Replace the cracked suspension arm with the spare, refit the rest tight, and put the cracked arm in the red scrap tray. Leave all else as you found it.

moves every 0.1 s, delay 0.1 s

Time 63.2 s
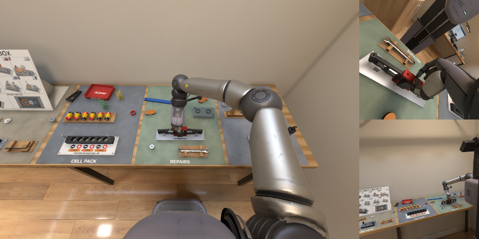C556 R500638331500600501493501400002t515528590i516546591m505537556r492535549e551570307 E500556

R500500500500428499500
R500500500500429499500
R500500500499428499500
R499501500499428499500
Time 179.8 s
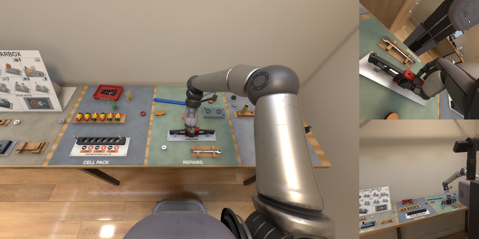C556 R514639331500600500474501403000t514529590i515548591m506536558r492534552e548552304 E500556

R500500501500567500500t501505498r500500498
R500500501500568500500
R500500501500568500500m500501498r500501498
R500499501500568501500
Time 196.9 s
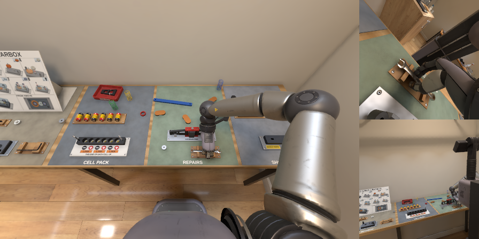C556 R531652310500600497501497400019t513524604i520556606m505556605r492534555e572563299 E500556

Rt499499500
hold
R500500499
R500498499
R499497500
R499496500
R499496500
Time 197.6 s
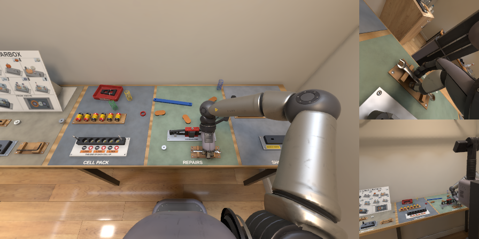C556 R531652309500600496501496400020t512523604i520556606m505556605r492534555e572563299 E500556

R499497499
R499498499
hold
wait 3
R499499499
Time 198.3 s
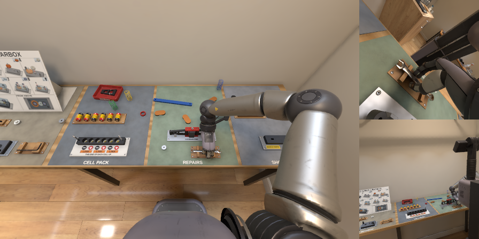C556 R531651309500600496501496400020t512523604i520556606m505556605r492534555e572563299 E500556

hold
hold
Rt500505500i500494500m500495500
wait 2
Rt500501500m500499500
Rt501504499i500496499m500498499r500500499
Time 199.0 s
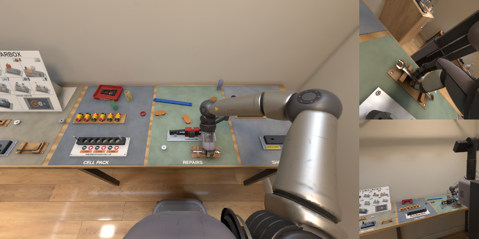C556 R531651309500600496501496400011t512527604i520550606m505551605r492534555e572563299 E500556

Rt501505498m500498499r500500497
hold
Rt500504499m500498500
Rr500500498
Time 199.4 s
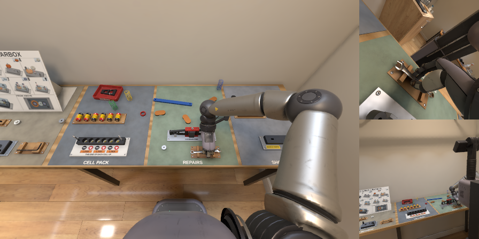C556 R531651309500600496501496400008t513529604i520549605m505550605r492534553e572563299 E500556

Rr500500498
Ri499497499m500498499r500500498
R499498500
R499497500
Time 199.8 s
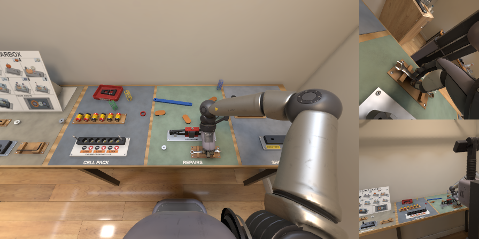C556 R531651309500600496501496400008t512529604i520549605m505550605r492534551e572563299 E500556

R499496500t501505499r500501499
R499494499
R499494499
R499494499
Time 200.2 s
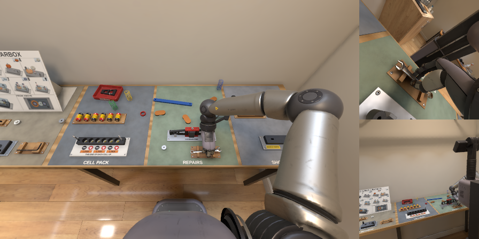C556 R531650309500600496501496400008t512529604i519549605m505549605r492535550e573562298 E500556

hold
R499497499
hold
hold
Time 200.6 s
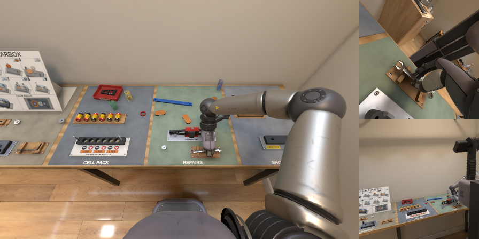C556 R531649309500600496501496400008t513529604i519549605m505549605r492535550e573561298 E500556

hold
R499497500
R499495500
R499487500
R499480499
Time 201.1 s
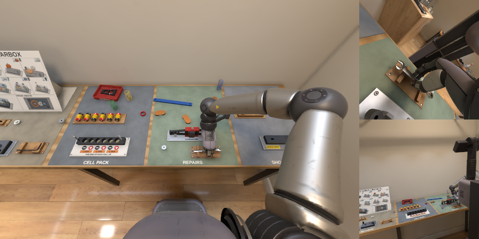C556 R531648309500600496501496400008t513529604i519549605m505549605r492535550e573561298 E500556

R499473499500499500500
R499471499500498500500
R498474500500494500500
R497480501499489500500
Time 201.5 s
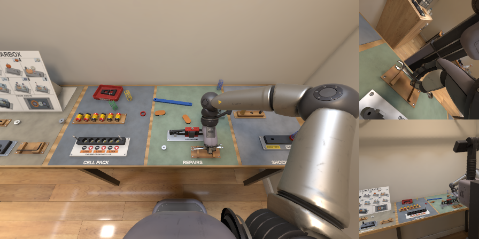C556 R531640309500600496503496400008t513529604i519549605m505549605r492535550e574557296 E500556

R496486502499483500500
R496491502499479500500
R496494502500477500500
R495495502500476500500
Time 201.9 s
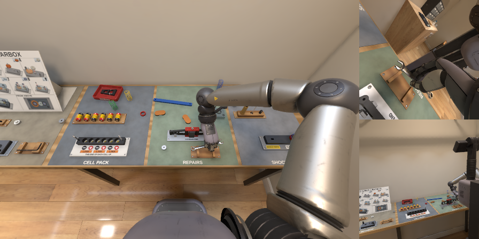C556 R531635310501600495522495403008t513529604i519549605m505549605r492535550e572554297 E500556

R495496502500476500500
R495496502500476500500
R495496502500476500500
R496497503500476500500
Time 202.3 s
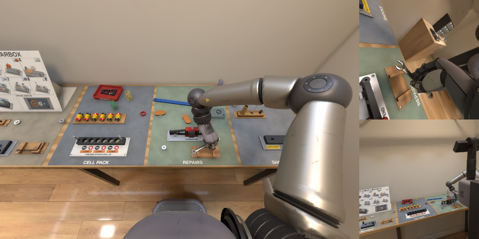C556 R529634311502600496548496412008t513529604i519549605m505549605r492535550e567553299 E500556

R496498503500476500500
R496499502499477500500
R495499502499477500500
R495499502500476500500
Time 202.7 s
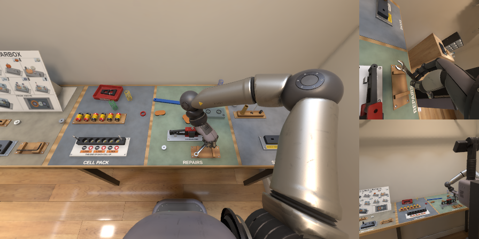C556 R528633312502600496570495429008t513529604i519549605m505549605r492535550e563551300 E500556

R495500502500476500500
R496500502500476500500
R496500502500476500500
R496499502500476500500
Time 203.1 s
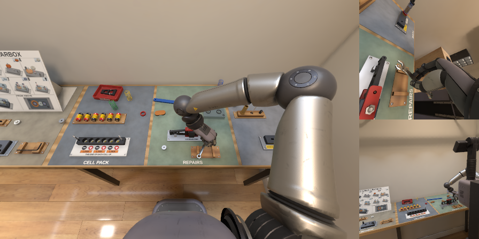C556 R527634313503600496587495451008t513529604i519549605m505549605r492535550e560550301 E500556

R495499502500476500500
R495500502500476500500
R495500502499477500500
R496500502499477500500
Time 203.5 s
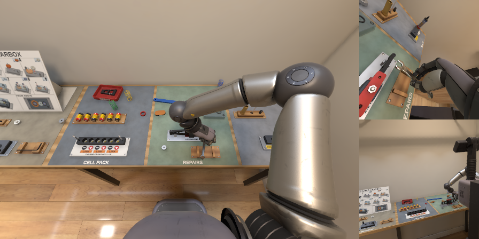C556 R526634314504600497597495477008t513529604i519549605m505549605r492535550e557549301 E500556

R496500503500477500500
R496500502500476500500
R496499502500476500500
R496499502500476500500
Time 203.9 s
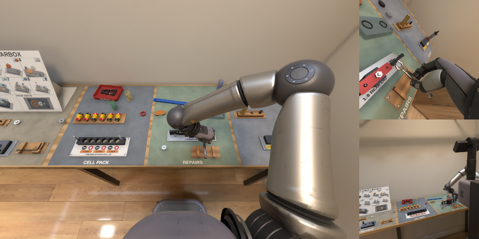C556 R525634315505600498600495504008t513529604i519549605m506549605r492535550e556547300 E500556

R496500502499477501500m499497499
R496501502499478501500
R497502502500482500500
R497504501500487500500
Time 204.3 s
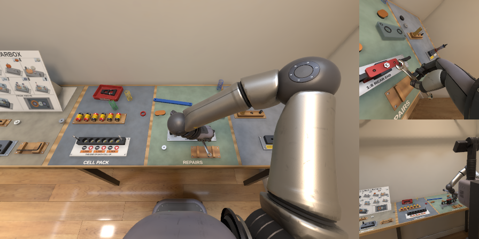C556 R523634316505600498595496531008t513529604i519549605m505549605r492535550e556545300 E500556

R498504500500492500500
hold
hold
hold
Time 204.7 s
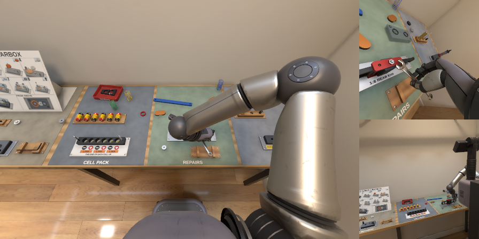C556 R523635316505600499592496540008t513529604i519549605m505549605r492535550e556545300 E500556

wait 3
R499500500
R499500501499499500500
R499501502498497499500
R499502502497496499500
R498504502497496499500
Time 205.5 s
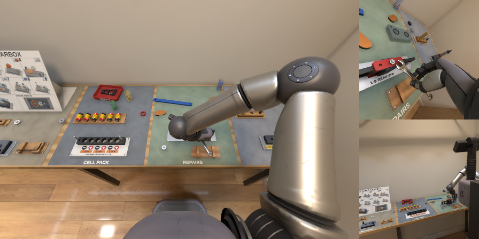C556 R523636317505600498591496541008t513529604i519549605m505549605r492535550e556545300 E500556

R498504502
R497503502
R497502503t499504499
R496501504
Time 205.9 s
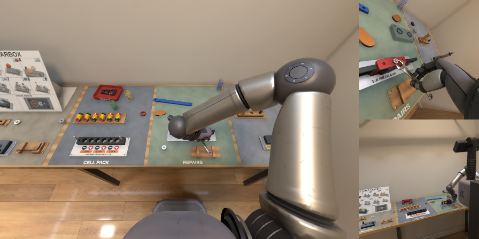C556 R523637317506600495590497544008t513529604i519549605m505549605r492535550e555546300 E500556

R495500504
R495500504
R496499503
R497499502
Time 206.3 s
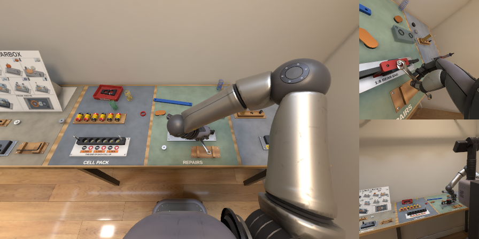C556 R521638319506600495590497544008t512528604i519548605m505549605r492535550e554547301 E500556

R498499501
hold
hold
Rt501505499
hold
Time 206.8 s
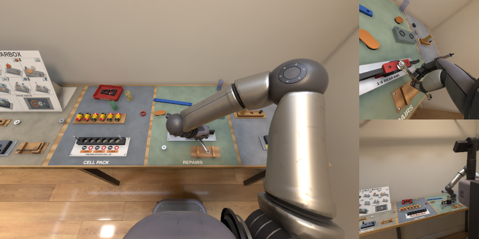C556 R521638320506600495590497544008t511528604i519548605m505549605r492535550e553547301 E500556

hold
R499499499500501500500t501507498i500497499r500500499
R498499499500503500500i500496499m500497498
R496499498500507500500r500501499
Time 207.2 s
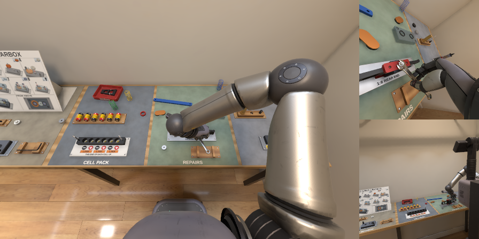C556 R521638320506600495590497544008t512528604i519548605m505549605r492535550e553547301 E500556

R494500497500512500500
R492500497500517500500
R490500496500520500500e493511505
R489499497500522500500
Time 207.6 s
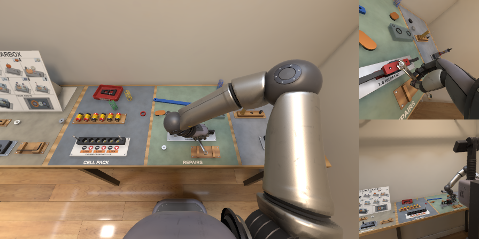C556 R519638319505600495594497533007t512529604i520548606m505549604r492536549e552548302 E500556

R489499497500523500500
R489499498500523500500
R488499498500523500500
R488500499500523500500
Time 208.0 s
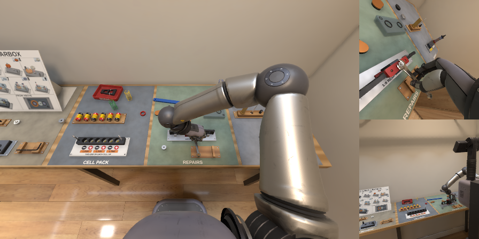C556 R516637318503600493600497507007t512529604i520549606m505549604r492536549e549551303 E500556

R488500500500523500500
R488499501500523500500
R488499501500523500500t501507498i499495498r500500499
R489499502500523500500m500495498
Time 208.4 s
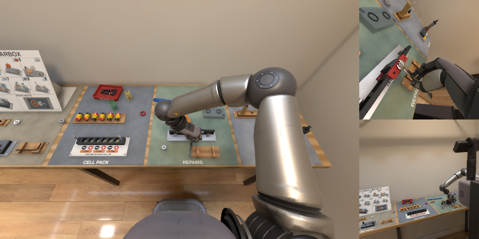C556 R512637318502600493598497480007t512529604i520549606m505549604r492536549e546554305 E500556

R489500503500523500500i499494498
R490500503500521500500
R491500503500518500500t502507498
R493499503501513500500r500500499
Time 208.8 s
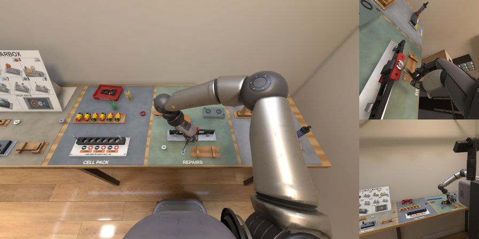C556 R509637319500600492589497455007t512530604i520549606m505550604r492536548e544557306 E500556

R494499502501508500500
Rt501506498
R497500501500502501500
hold
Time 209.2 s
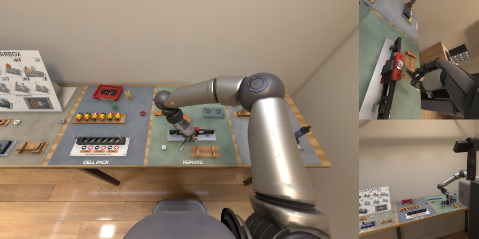C556 R508637319499600493583497445007t512530604i520549606m505550605r492536547e544558306 E500556

Rt501505499
hold
hold
R498499501500500500500
R497499501500502500500m500495498r500500501
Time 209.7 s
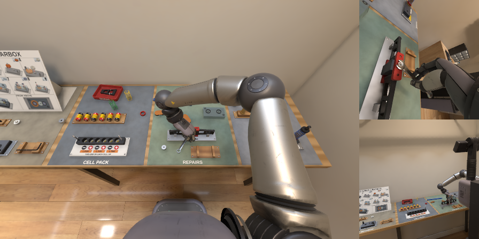C556 R508637319498600493583497444007t512530604i520549606m505550605r492536547e544558306 E500556

R495500502501507500500t501504499i499495499m500496499
R494500503501512500500t501503499
R493500505501515500500m500496499r500500502
R492500505500516500500t501501500i499496499m500497499r500499502
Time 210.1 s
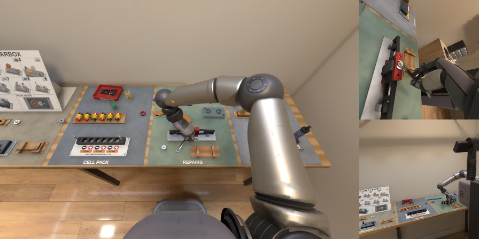C556 R507637320498600493579497438008t512530604i521550606m505551605r492536548e544559306 E500556

R493500505500513500500t501500500r500499503
R495500504500508500500m500497499
Ri499496498m500497499r500499502
Rr500499502
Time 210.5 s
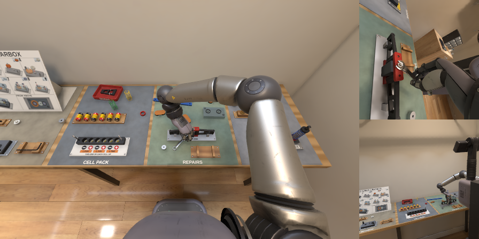C556 R505637321497600493568497427009t513530604i521551607m506552606r492535550e544560307 E500556

Rt500499500r500499502
Rt499499500i499497499m499495499r500500504
Rm499494499
Rm499493498
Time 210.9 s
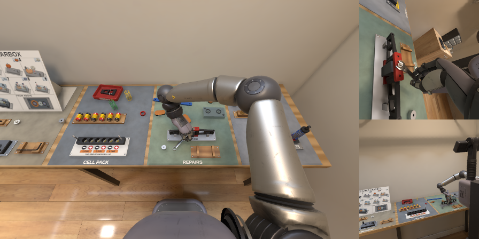C556 R505637321497600493567497426011t513530604i521552606m506553606r492534554e544560307 E500556

Ri499495498r500500501
Rm500491497
Ri499494498
Rm499490496
R498500500501498500500i499494498m499490496
R499500500501495500500i499494498m499490496
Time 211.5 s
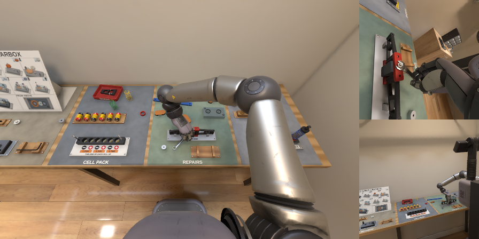C556 R505637321497600493567497426009t512529604i520550605m505551606r492534555e544560307 E500556

R500500499501492500500i499494498
R500500499500491500500m499491496
R500500499500492500500t500501500
R500500499500494500500
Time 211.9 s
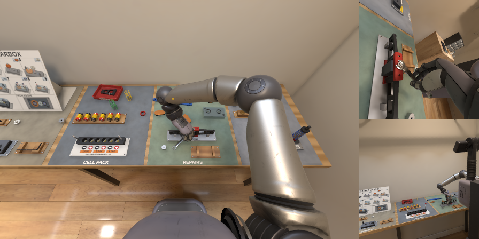C556 R506637321498600493573497431008t512528604i520548605m505548605r492534555e544560306 E500556

Rt500503500i499496499m500493497
hold
Rm500494497
Rt501504499m500495497
Rt501505499
Ri499497500m500496498
Rt501505499
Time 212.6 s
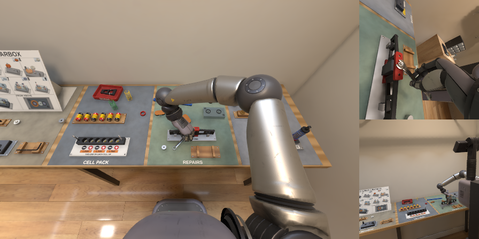C556 R506637320498600493575497434008t513528605i520548605m505547604r492534555e544559306 E500556

Ri500498499m500496498
R500500500500498500500t500506498m500496498
R500500499500497500500
hold
hold
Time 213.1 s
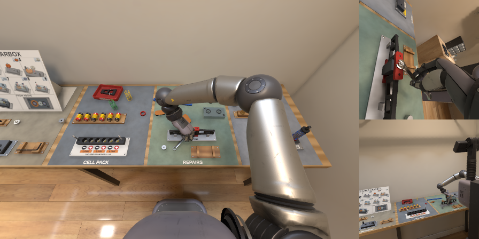C556 R506637320498600493576497435007t513529605i520549605m506548605r492534555e544559306 E500556

R500499500t500506498
Rm500497498
R499499499i499498499m500498499
R499500499t501507498i499497499r500500499
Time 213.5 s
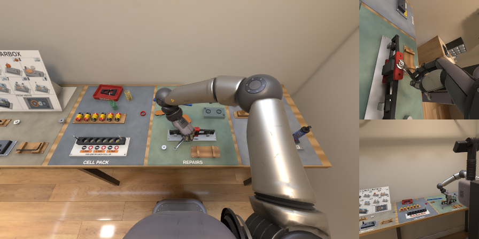C556 R507637320498600493577497436007t512529604i520549605m506548605r492534555e544559306 E500556

Rr500500497
R500500499500498500500
R501499499500497500500i500497499
R501499498500496500500r500500498
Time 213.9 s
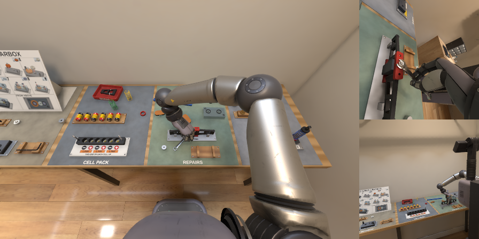C556 R506637320498600493578497437007t513529604i520549605m506549605r492534553e544559306 E500556

R501499498500496500500
hold
R500499499501498500500r500501498
R500499499
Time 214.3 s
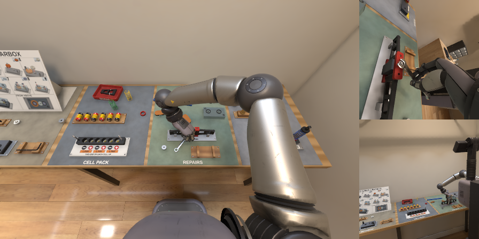C556 R507637320498600493580497440007t513529604i520549605m506549605r492534551e544559306 E500556

hold
hold
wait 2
R499499498
R499499497
